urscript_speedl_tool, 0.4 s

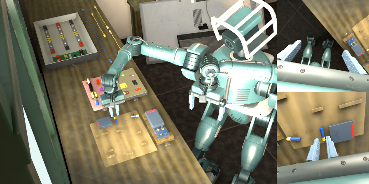R -192 1187 1255, 0 100 1, -95 1 -32, 18. L 200 940 983, 0 100 0, -82 0 57, 110. Base. Camera 1241, -4 64 76, 100 6 0

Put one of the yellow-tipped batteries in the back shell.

speedl(in_tool([-0.001, 0.000, 0.015, 0.00, 0.00, 0.00]), a=5) # right
rq_move(213) # right
speedl(in_tool([0.000, 0.000, 0.000, 0.00, 0.00, 0.00]), a=5) # left
rq_move(0) # left
set_base([0.000, 0.000, 0.000])
